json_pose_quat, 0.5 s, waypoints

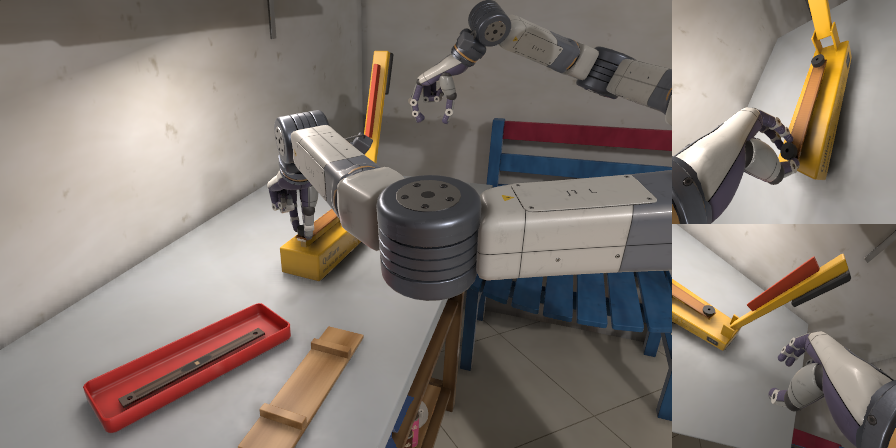R 601 -273 224, 0 0 -100, 100 3 0, 44, tips 15 17 125, 24 76 125, 6 76 125, -10 40 66, -22 39 60. L 699 125 96, 0 0 -100, -73 69 0, 24, tips 19 -24 124, 26 -65 126, 5 -62 125, -10 -43 56, -22 -42 51. Base. Camera 225 806 475, 46 -78 -41, -87 -50 -3
{"right": {"position": [0.601, -0.273, 0.224], "rotation": [0.000, -0.698, -0.716, 0.000], "gripper": 0.044, "thumb": [0.015, 0.017, 0.125], "index": [0.024, 0.076, 0.125], "middle": [0.006, 0.076, 0.125], "ring": [-0.010, 0.040, 0.066], "little": [-0.022, 0.039, 0.060]}, "left": {"position": [0.699, 0.125, 0.096], "rotation": [0.002, -0.396, 0.918, -0.001], "gripper": 0.024, "thumb": [0.019, -0.024, 0.124], "index": [0.026, -0.065, 0.126], "middle": [0.005, -0.062, 0.125], "ring": [-0.010, -0.043, 0.056], "little": [-0.022, -0.042, 0.051]}, "base": [0.000, 0.000, 0.000]}

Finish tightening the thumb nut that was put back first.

{"right": {"position": [0.600, -0.274, 0.224], "middle": [0.006, 0.077, 0.125], "ring": [-0.010, 0.041, 0.066], "little": [-0.021, 0.039, 0.060]}, "left": {"position": [0.697, 0.122, 0.099], "rotation": [-0.001, -0.394, 0.919, 0.001], "gripper": 0.037, "thumb": [0.015, -0.021, 0.124], "index": [0.024, -0.073, 0.125], "middle": [0.006, -0.073, 0.125], "ring": [-0.010, -0.040, 0.064], "little": [-0.021, -0.039, 0.058]}}
